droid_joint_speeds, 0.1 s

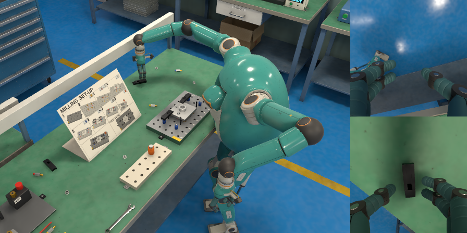R joints 71 76 -79 63 103 -73 -102, 499 -514 60, 2 4 -100, -23 97 4, 42, tips 0 -30 146, 12 29 146, -12 29 147. L joints 68 131 -91 125 -77 58 35, 198 525 122, 0 0 -100, 87 49 0, 41, tips 0 30 145, 12 -29 147, -12 -29 146. Torso joints 488. Base. Camera 474 1316 1311, -8 -75 -66, -100 10 1

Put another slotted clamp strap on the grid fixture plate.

[-0.10, -0.20, 0.02, -0.23, -0.03, 0.09, -0.15, 0.67, 0.000, 0.000, 0.000, 0.000, 0.000, 0.000, 0.000, 0.000, 0.000, 0.00, 0.01, 0.00, 0.01, 0.00, 0.00, 0.00, 0.67, 0.000, 0.000, 0.000, 0.000, 0.000, 0.000, 0.000, 0.000, 0.000, 0.000, 0.000, 0.000, 0.00]
